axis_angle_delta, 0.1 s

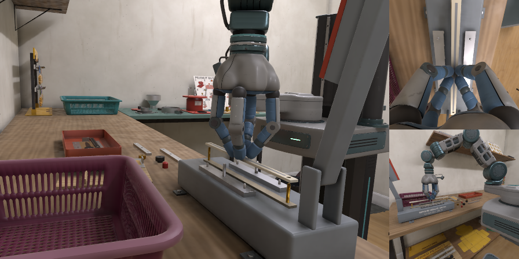R 501 248 117, 0 0 -100, -59 80 0, 10, tips 0 -14 158, 16 0 159, 0 15 158, -15 0 158. Camera 871 664 230, -54 -83 -15, -84 54 3

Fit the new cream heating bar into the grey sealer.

position: 0.0 -0.1 -0.5; rotation: -0.01 0.01 1.00 0.8; gripper: 0.0; thumb: 0.0 1.4 -0.8; index: -2.2 0.0 -1.2; middle: 0.0 -2.0 -1.1; ring: 1.8 0.0 -1.1
